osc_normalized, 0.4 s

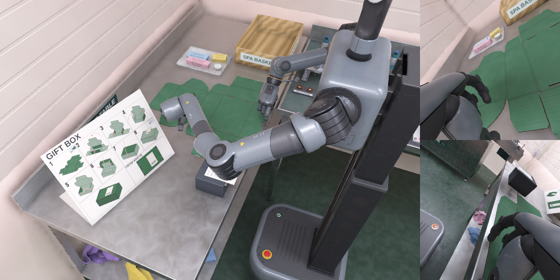R 312 -245 10, 0 1 -100, 16 99 1, 40, tips 17 8 117, 27 85 118, 6 44 75, -13 40 67. L 622 -3 69, 3 -10 -99, -36 93 -10, 28, tips 17 -16 108, 27 -76 109, 6 -44 75, -13 -40 67. Base. Camera 125 924 1099, 25 -63 -74, -93 -37 0

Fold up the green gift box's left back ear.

[0.058, 0.000, -0.003, 0.000, 0.001, -0.028, 0.17, 0.000, 0.000, 0.000, 0.000, 0.000, 0.000, 0.000, 0.000, 0.000, 0.000, 0.000, 0.000, 0.000, 0.000, 0.000, 0.000, 0.000, 0.000, 0.41, 0.000, 0.000, 0.000, 0.000, 0.000, 0.000, 0.000, 0.000, 0.000, 0.000, 0.000, 0.000, 0.000, 0.000, 0.000]
